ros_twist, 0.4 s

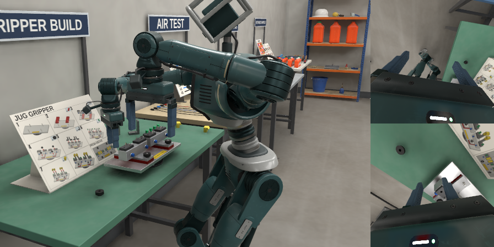R 451 -42 147, -2 1 -100, 26 -97 -2, 48. L 381 383 316, 0 0 -100, 71 -71 0, 110. Base. Camera 532 1264 578, -25 -93 -27, -96 26 0

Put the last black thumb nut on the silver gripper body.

right_twist: {linear: {x: 0.076, y: 0.154, z: -0.085}, angular: {x: 0.01, y: -0.02, z: 1.38}}
right_gripper: {position: 0.048}
left_twist: {linear: {x: 0.000, y: 0.000, z: 0.000}, angular: {x: 0.00, y: 0.00, z: 0.00}}
left_gripper: {position: 0.110}
cmd_vel: {linear: {x: 0.000, y: 0.000}, angular: {z: 0.000}}
